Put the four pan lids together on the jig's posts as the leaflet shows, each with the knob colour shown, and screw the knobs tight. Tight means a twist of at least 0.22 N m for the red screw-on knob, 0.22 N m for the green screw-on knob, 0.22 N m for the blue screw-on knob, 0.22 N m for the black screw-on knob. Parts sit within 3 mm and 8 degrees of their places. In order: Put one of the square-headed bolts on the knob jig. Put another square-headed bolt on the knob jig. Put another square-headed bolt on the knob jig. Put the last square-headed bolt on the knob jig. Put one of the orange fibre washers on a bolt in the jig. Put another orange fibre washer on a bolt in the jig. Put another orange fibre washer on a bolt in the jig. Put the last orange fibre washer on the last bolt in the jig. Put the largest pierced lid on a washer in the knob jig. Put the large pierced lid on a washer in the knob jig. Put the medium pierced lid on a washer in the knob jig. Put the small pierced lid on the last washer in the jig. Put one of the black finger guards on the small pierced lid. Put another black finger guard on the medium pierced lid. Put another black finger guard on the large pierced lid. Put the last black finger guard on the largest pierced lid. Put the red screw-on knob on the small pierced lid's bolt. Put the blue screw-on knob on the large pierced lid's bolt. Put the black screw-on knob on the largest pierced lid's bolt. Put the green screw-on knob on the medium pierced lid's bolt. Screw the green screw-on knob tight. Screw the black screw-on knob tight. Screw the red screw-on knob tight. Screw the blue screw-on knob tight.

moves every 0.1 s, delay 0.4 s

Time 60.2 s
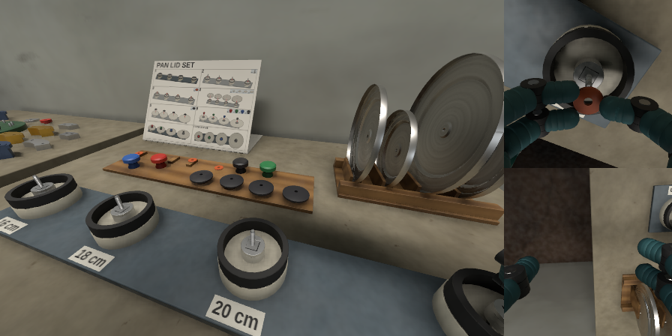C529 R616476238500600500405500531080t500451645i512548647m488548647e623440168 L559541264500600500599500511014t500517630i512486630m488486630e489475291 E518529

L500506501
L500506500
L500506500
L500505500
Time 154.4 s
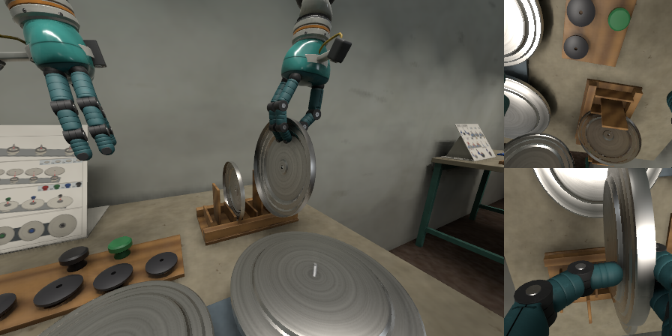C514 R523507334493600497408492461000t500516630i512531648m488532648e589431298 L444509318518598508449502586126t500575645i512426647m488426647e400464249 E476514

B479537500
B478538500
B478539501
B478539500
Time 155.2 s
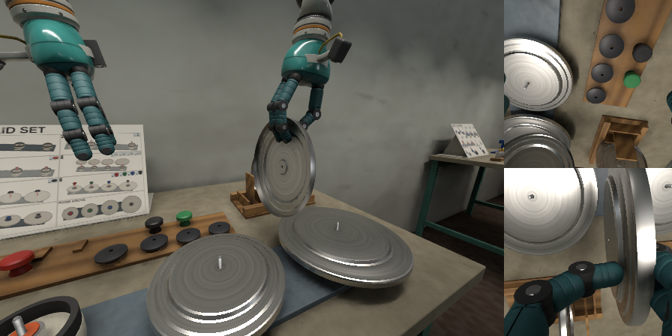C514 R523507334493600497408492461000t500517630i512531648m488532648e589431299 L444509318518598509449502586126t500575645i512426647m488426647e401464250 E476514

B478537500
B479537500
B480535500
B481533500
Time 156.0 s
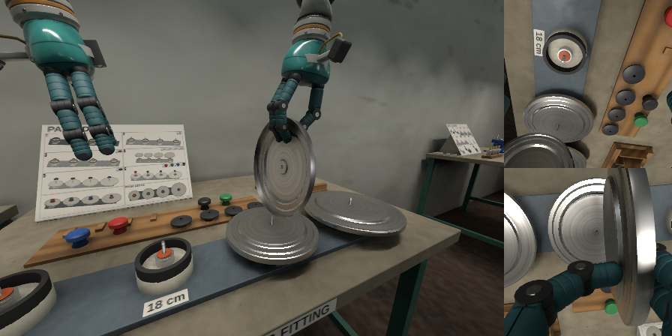C514 R523507334493600497408492461000t500516630i512531648m488532648e589431298 L444509318518598509449502586126t500575645i512426647m488426647e401464249 E476514

B486524500
B487521500
B489519501
B491516501
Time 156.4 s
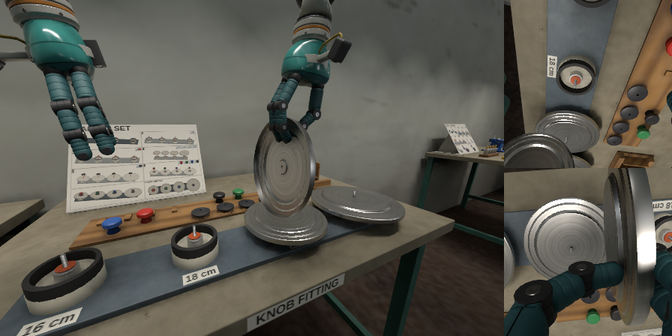C514 R523507334493600497408492461000t500517630i512531648m488532648e589431298 L444509318518598509449502586126t500575645i512426647m488426647e400464249 E476514

B492514500
B494511499
B496508500
B497505500
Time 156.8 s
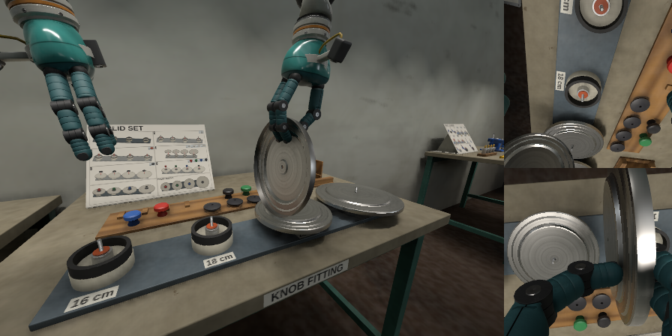C514 R523507334493600497408492461000t500516630i512531648m488532648e588431298 L444509318518598509449502586126t500575645i512426647m488426647e400464249 E476514

hold
hold
hold
hold
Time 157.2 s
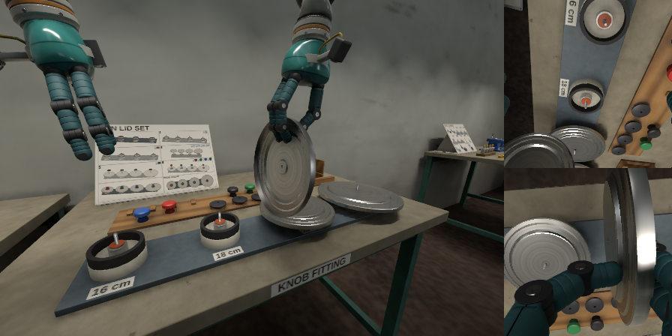C514 R523507334493600497408492461000t500516630i512531648m488532648e588431297 L444509318518598509449502586126t500575645i512426647m488426647e399464248 E476514

hold
R496499501501496499500
R493499503502491497500
R490498504502487495500
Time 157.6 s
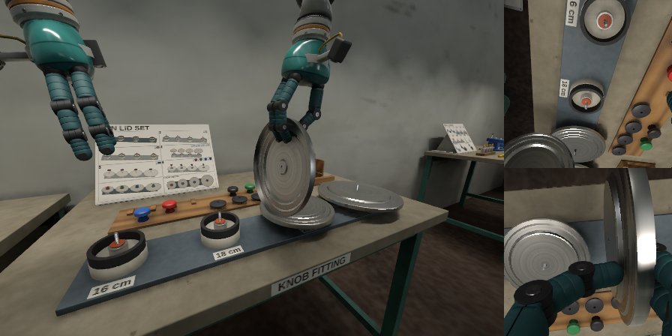C514 R523507334493600497408492461000t500517630i512531648m488532648e588431296 L444509318518598509449502586126t500575645i512426647m488426647e399464247 E476514

R487498503503484494500
R486498503505484494500
R486498502506484494500
R486498501506484494500e481494501
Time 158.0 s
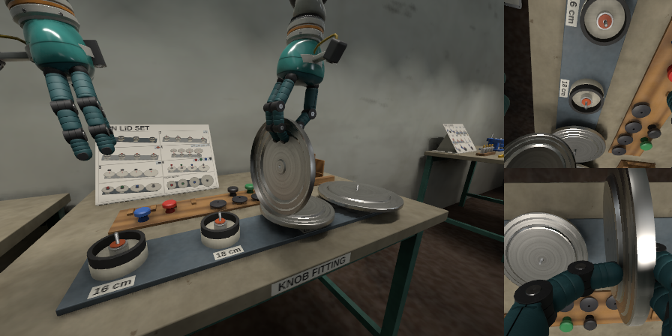C514 R521507335496600498412496453000t500516630i512531648m488532648e585431297 L444509318518598509449502586126t500575645i512426647m488426647e399464247 E476514

R486499500506484494500e481492499
R487500500507484494500
R488500499508485495500
R488501498508485495500
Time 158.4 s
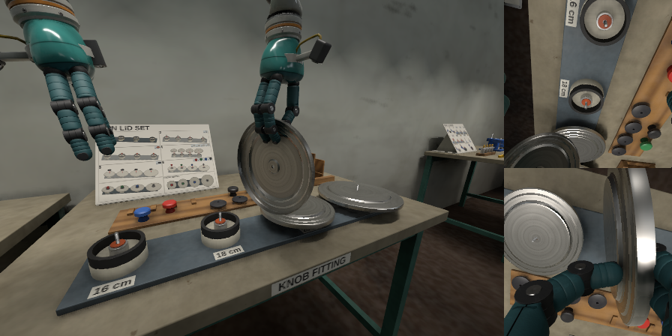C514 R515506336506600506427508433000t500516630i512531648m488532648e577430300 L444509318518598509449502586126t500575645i512426647m488426647e399464248 E476514

R488500498508485495500
R489501497509485495500
R490502496509485496500
R490503496509485497500e492493496
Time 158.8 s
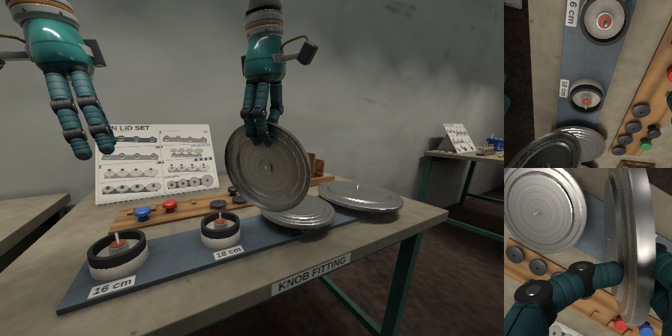C514 R510507336512598518446522419000t500517630i512531648m488532648e569427300 L444509318518598509449502586126t500575645i512426647m488426647e399464248 E476514

R491503496510485497500
R492504496511485498500
R492504496511485498500
R493505495511486499500
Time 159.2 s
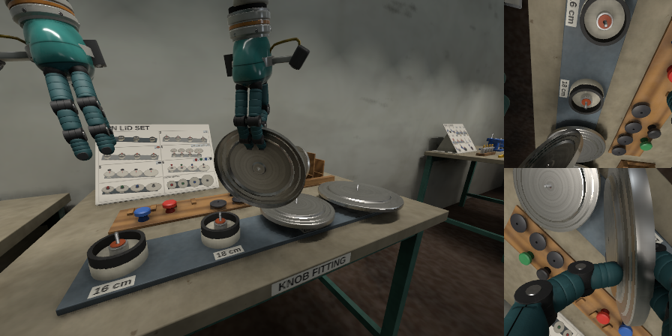C514 R505507336512593534468536413000t500516630i512531648m488532648e565425299 L444509318518598509449502586126t500575645i512426647m488426647e399464248 E476514

R494505495511486500500
R495506495511485500500
R496507496511486500500
R497509497511486501500
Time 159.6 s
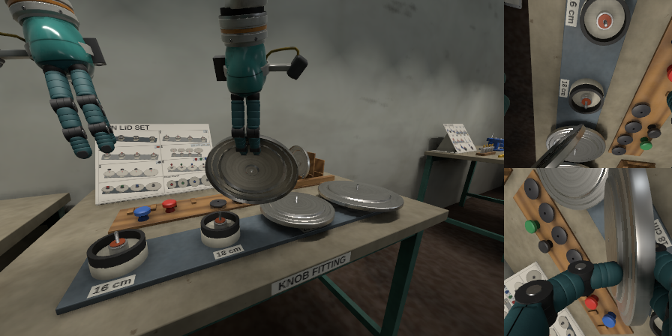C514 R501509334506586551490551415000t500516630i512531648m488532648e562423297 L444509318518598509449502586126t500575645i512426647m488426647e399464248 E476514

R497509497512486502500
R498509497512486502500
R498510497512486503500
R499511497512487504500
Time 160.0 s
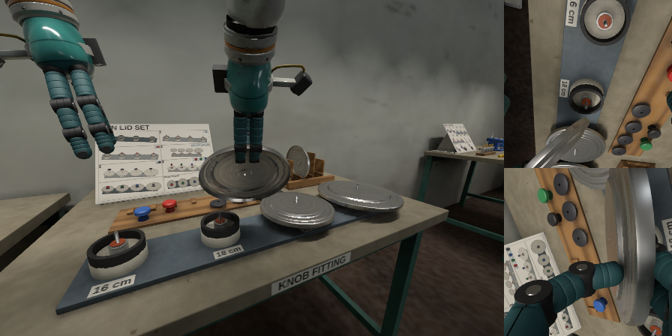C514 R498511332493576564507565424000t500517630i512531648m488532648e562423297 L444509318518598509449502586126t500575645i512426647m488426647e399464248 E476514

R499511498512487504500
R499512499512486505500
R499514500511486506500e519537515
R500514500511487507500e525543515
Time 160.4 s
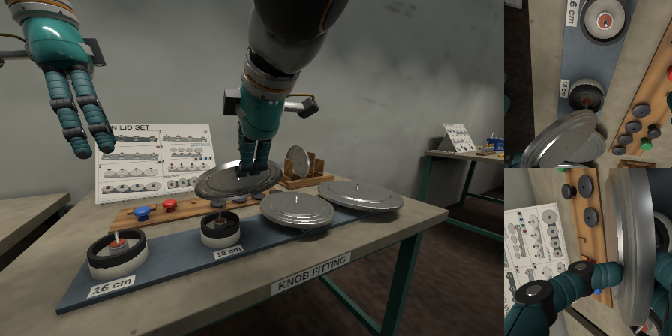C514 R497516331476563574520577440000t500516630i512531648m488532648e563427300 L444509318518598509449502586126t500575645i512426647m488426647e399464248 E476514

R501514501512488508500e525543512
R501516501512487508500e525542509
R500515503512487509500e525542505
R500518503511488510500e524544503
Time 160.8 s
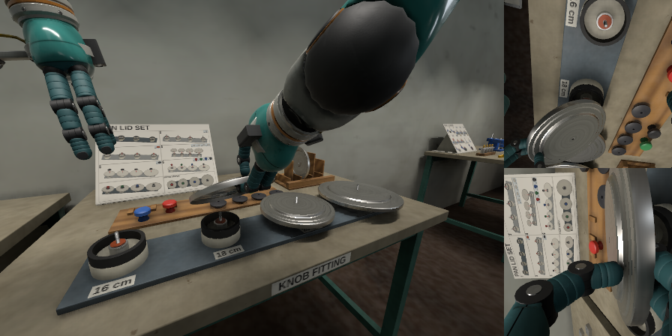C514 R496522330457548576524588458000t500516630i512531648m488532648e569439306 L444509318518598509449502586126t500575645i512426647m488426647e399464248 E476514

R500517504512489510500e522544500
R499519504512489511500e514541499
R499520504511490511500
R498517502509492510500
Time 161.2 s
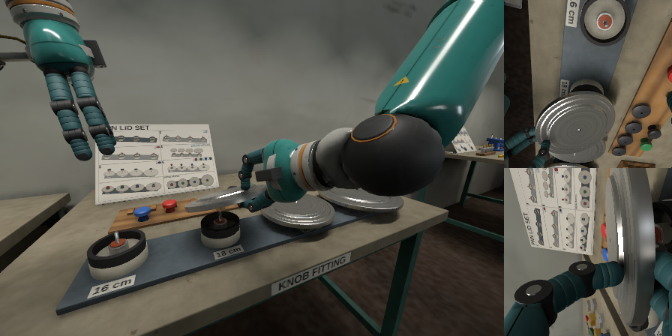C514 R496528331438529573518596478000t500517630i512531648m488532648e579457310 L444509318518598509449502586126t500575645i512426647m488426647e399464248 E476514

R498514502507495508500
R498507501504497505500
hold
hold
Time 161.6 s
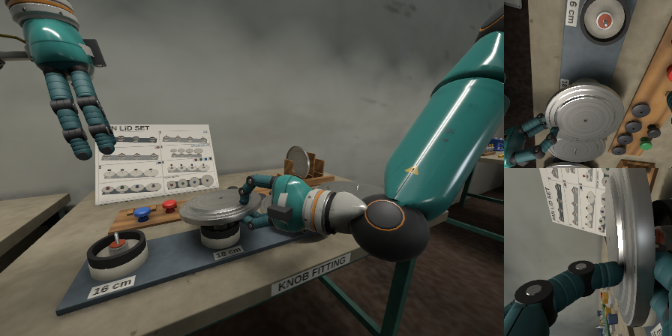C514 R495537332425507565505600496000t500516630i512531648m488532648e585475310 L444509318518598509449502586126t500575645i512426647m488426647e399464247 E476514

hold
R500500500
R501502499
R501504499
R501505499500500501500
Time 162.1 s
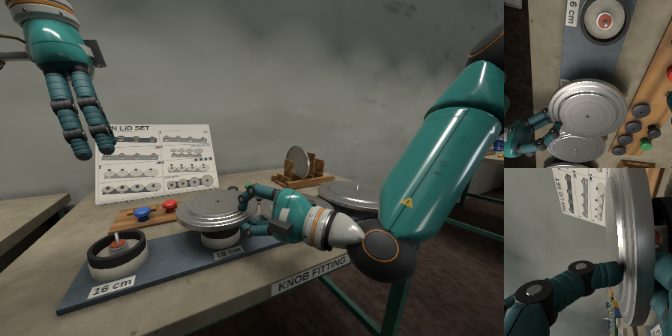C514 R495539333422499563499600500000t500517630i512531648m488532648e584482310 L444509318518598509449502586126t500575645i512426647m488426647e399464247 E476514

R501505499
R501505498500500501500
R501505498
R501505499500500501500
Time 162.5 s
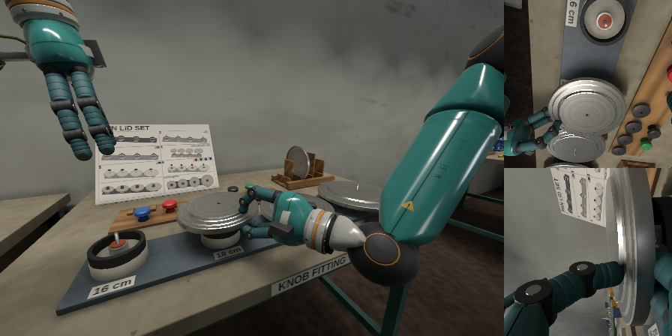C514 R495541332422499563499600500000t500517629i512531648m488532648e584482310 L444509318518598509449502586126t500575645i512426647m488426647e399464247 E476514

R501505499
R501505500500501501500
R500505500
R500506500
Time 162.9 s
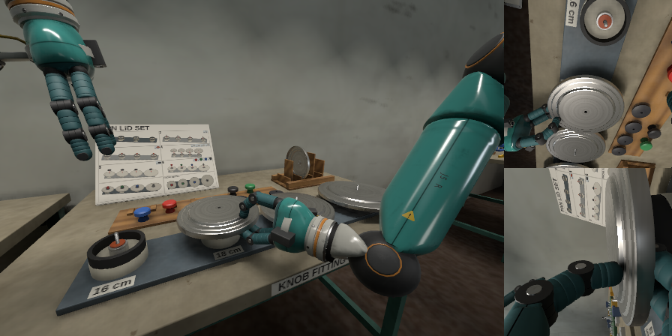C514 R495543332422499563498600500000t500516630i512531648m488532648e584485310 L444509318518598509449502586126t500575645i512426647m488426647e399464247 E476514

R500506500
R500505500
R500505500
R500505500
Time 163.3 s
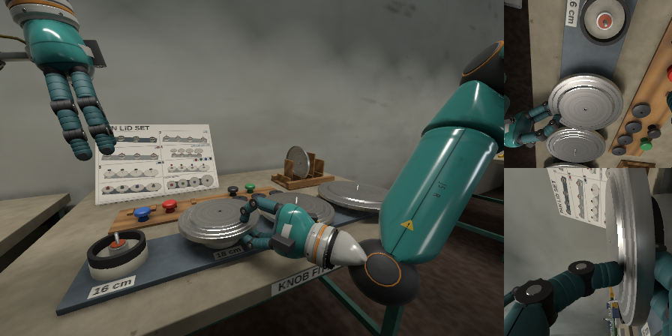C514 R495545331422498563497600500000t500517630i512531648m488532648e583487310 L444509318518598509449502586126t500575645i512426647m488426647e399464247 E476514

R500505500
R500505500
R500506499
R500505499e495503501
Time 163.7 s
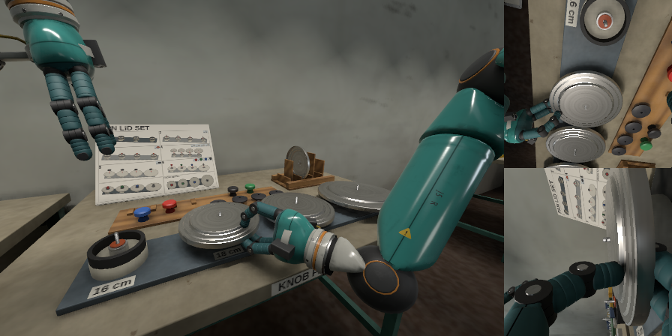C514 R496548331422498563497600500000t500517629i512531648m488532648e583489310 L444509318518598509449502586126t500575645i512426647m488426647e399464247 E476514

R500503500
R500500500
hold
hold
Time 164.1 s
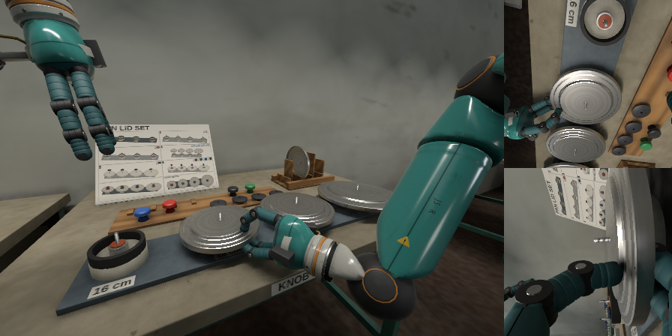C514 R496550331422498563497600500000t500516630i512531648m488532648e582491309 L444509318518598509449502586126t500575645i512426647m488426647e399464247 E476514

hold
hold
hold
R500500501t500499502i500504500m500504500
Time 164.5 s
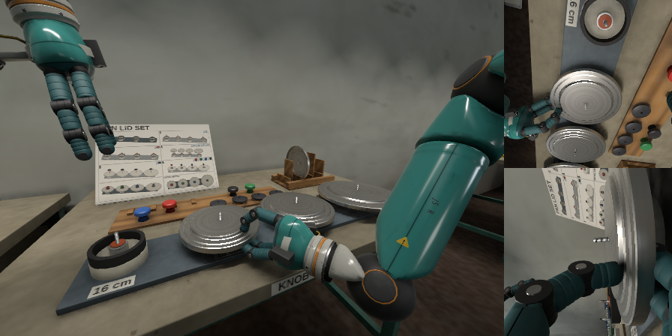C514 R496550331422498563497600500000t500517630i512531648m488532648e581491310 L444509318518598509449502586126t500575645i512426647m488426647e399464248 E476514

Rt500477517i500518500m500518500
Rt500475517i500519500m500519500
Rt500473516i500517499m500516499
Rt500484505i500506498m500505498
Rt500495501i500501498m500498499
Ri500499498m500495499
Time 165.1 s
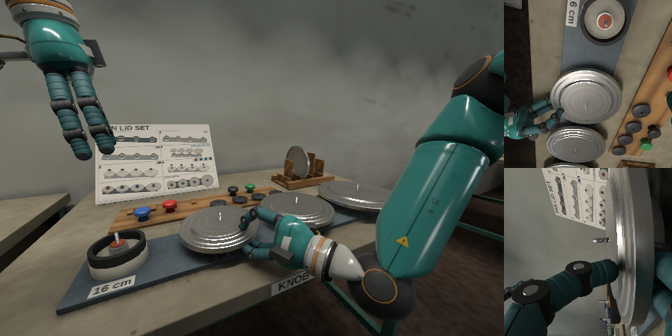C514 R496550332422498563497600500015t500508638i512539648m488540649e581491310 L444509318518598509449502586126t500575645i512426647m488426647e399464248 E476514

Rt500500499i500498497
Rt500499500i500499498m500498500
Rt500499500i500502499
Ri500505501
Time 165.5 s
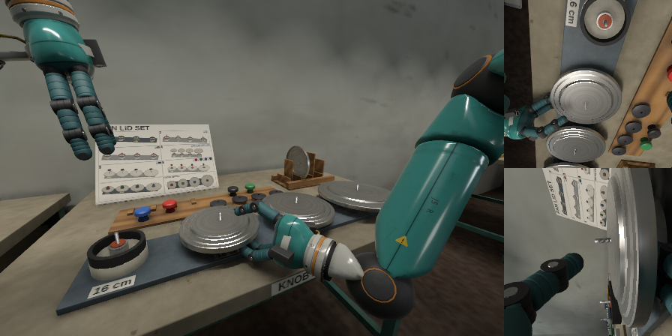C514 R495550332422498563497600500042t500488648i512546647m488548647e581491310 L444509318518598509449502586126t500575645i512426647m488426647e399464248 E476514

Ri500505502
R500501500499500500500i500503502
R499501500497499497500i500503502
R498500501494499493500i500505502
R497500503491500489500i500506501
R497501502490500487500i500503500
R502502498491499489500i500500498
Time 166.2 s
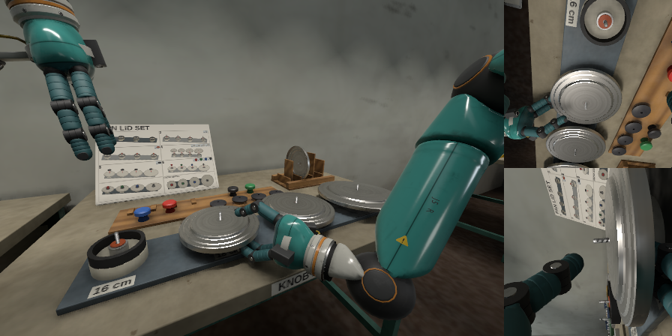C514 R495550332422499563498600499040t500488647i512544647m488546647e581491310 L444509318518598509449502586126t500575645i512426647m488426647e399464248 E476514

R508502493493499491500i500501497e512486497
R514501489495500494500i500503497e520494494
R516499488497500496500i500502497e519495494
R512493491496500494500t500502500i500499500
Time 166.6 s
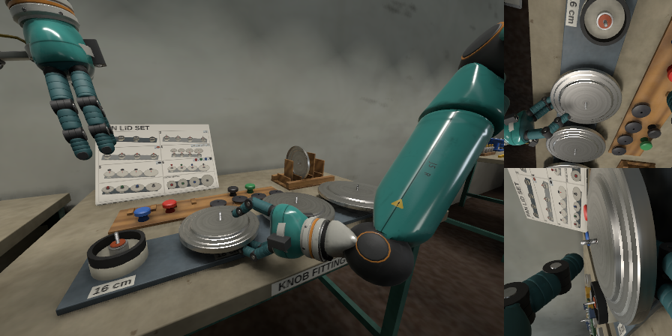C514 R495551332423520561514598486042t500488647i512548648m488546647e582482311 L444509318518598509449502586126t500575645i512426647m488426647e399464248 E476514

R505484496493500491500t500502499i500498501
R501477500490501488500t500502499i500498502
R499475501489502487500t500502499
R498477502490506488500t500501499e495462496
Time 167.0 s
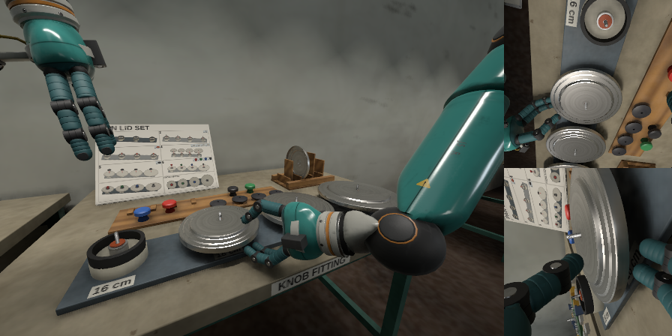C514 R501552327426531559523595479042t500488647i512548645m488546647e589478309 L444509318518598508449502586126t500575645i512426647m488426647e399464248 E476514

R499482503490510489500
R499485503490513490500
R499486504491514491500
R500487505491515492500
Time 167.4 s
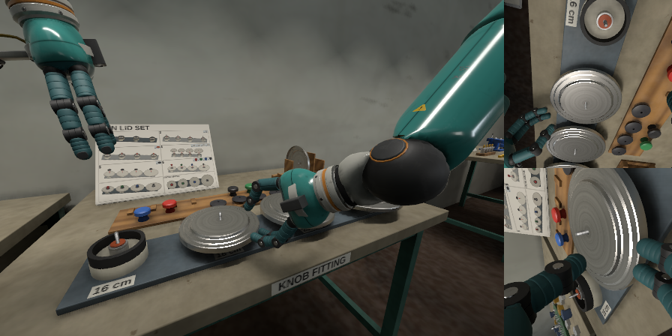C514 R501542327434551555537586465039t500490646i512547647m488546647e591461307 L444509318518598509449502586126t500575645i512426647m488426647e399464248 E476514

R500487506491515493500
R500488506491515494500
R500489506491515494500e485486497
R500490507490516495500e487488497
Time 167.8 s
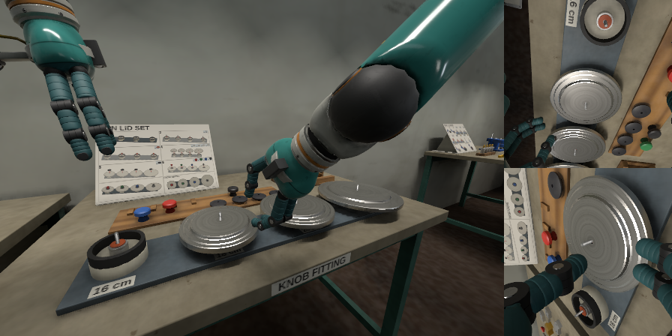C514 R501536329453567558540574446038t500491645i512546647m488546647e583448306 L444509318518598508449502586126t500575645i512426647m488426647e399464248 E476514

R501491507490516496500e485487496
R500491507491516496500e485489497
R500492507491516497500e485493498
R499492507490516498500e488493498
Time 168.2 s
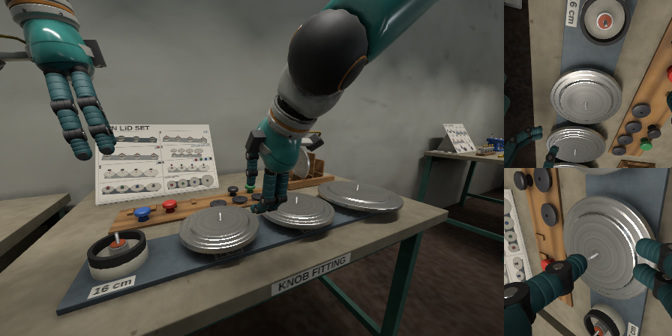C514 R502531332473578556532562429038t500491645i512546647m488546647e575438305 L444509318518598509449502586126t500575645i512426647m488426647e399464248 E476514

R500492507490516499500e490494498
R501493508491516499500
R501494508491516499500
R500494508491516500500
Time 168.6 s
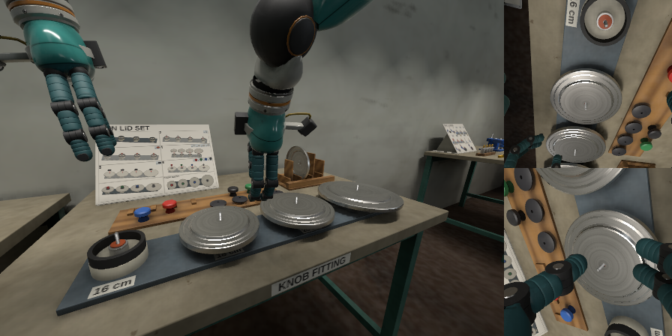C514 R502527335490586549515550415038t500491645i512546647m488546647e569433303 L444509318518598508449502586126t500575645i512426647m488426647e399464248 E476514

R500495509492516500500
R501495509492516501500
R501495509492516502500
R501496510492516502500
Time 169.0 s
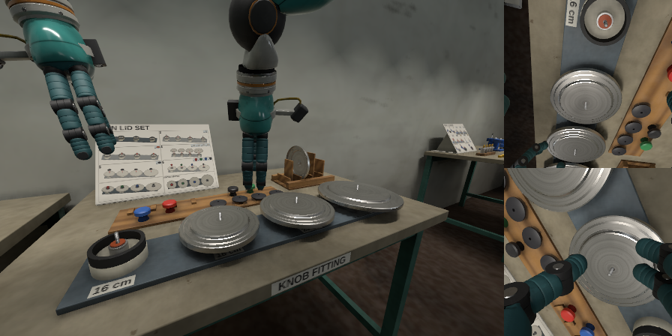C514 R503524339501593538493538408038t500491645i512546647m488546647e565432303 L444509318518598509449502586126t500575645i512426647m488426647e399464248 E476514

R501496510493516502500
R501497510493517503500
R502497509493517503500e496504502
R502497510494516503500
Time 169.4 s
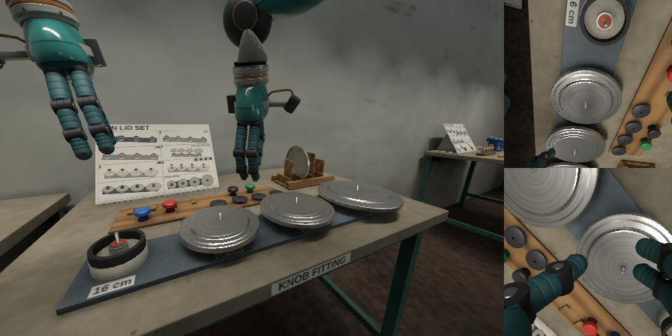C514 R503522343507597525470526408038t500491645i512546647m488546647e563434304 L444509318518598509449502586126t500575645i512426647m488426647e399464248 E476514

R501497510495516504500
R502499510495517504500
R502499510495517505500
R502499510495517505500
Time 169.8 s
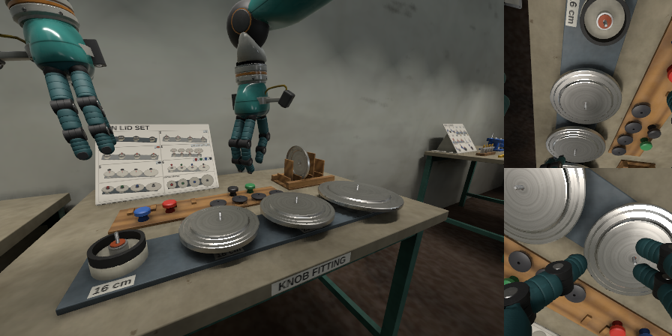C514 R504520347508599512446515417038t500491645i512546647m488546647e561437306 L444509318518598509449502586126t500575645i512426647m488426647e399464248 E476514

R502499510495517504500
R502499510496517504500e499503501
R502500510497517505500
R501499509498514504500
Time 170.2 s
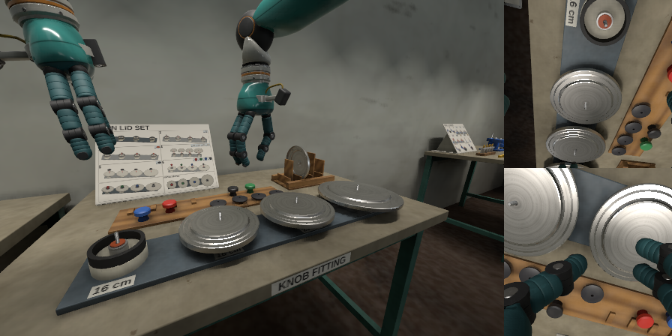C514 R505520351503600503426504433038t500491645i512546647m488546647e561440307 L444509318518598509449502586126t500575645i512426647m488426647e399464248 E476514

R502501506499511502500
R500500503500506501500
R500500501
hold
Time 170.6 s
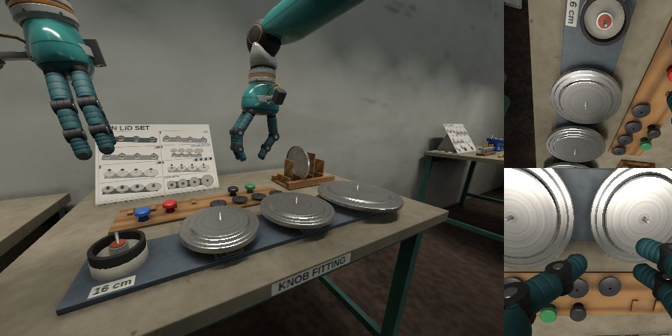C514 R506519355496600498411496454038t500491645i512546647m488546647e562442308 L444509318518598509449502586126t500575645i512426647m488426647e399464248 E476514

hold
B501499500
B503497500
B505493500
B508489500
B511485500
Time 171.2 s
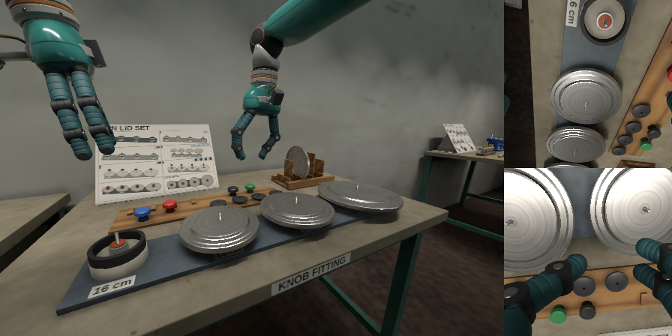C514 R506520356495600498408494461038t500491645i512546647m488546647e562443308 L444509318518598509449502586126t500575645i512426647m488426647e399464248 E476514

B514482500
B517478499
B519475499
B521473500
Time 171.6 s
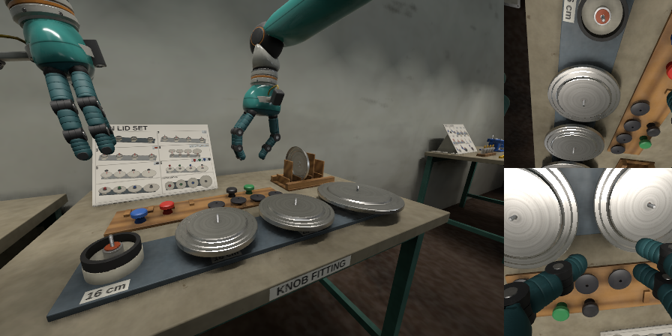C514 R506519356495600498408494461038t500491645i512546647m488546647e562443309 L444509318518598509449502586126t500575645i512426647m488426647e399464248 E476514

B523471500
B525468500
B526466499
B527465499
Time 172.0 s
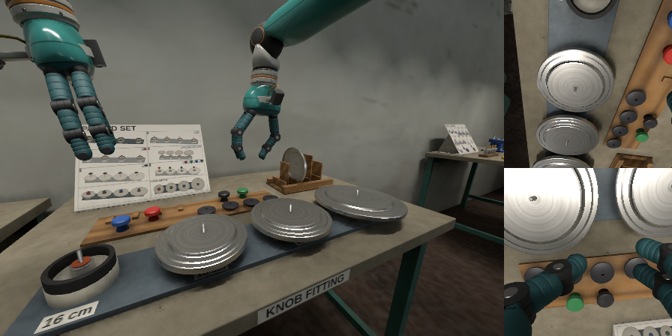C514 R506519356495600498408494461038t500491645i512546647m488546647e562443309 L444509318518598509449502586126t500575645i512426647m488426647e399464248 E476514

B528463500
B529462500
B529462499
B530462499
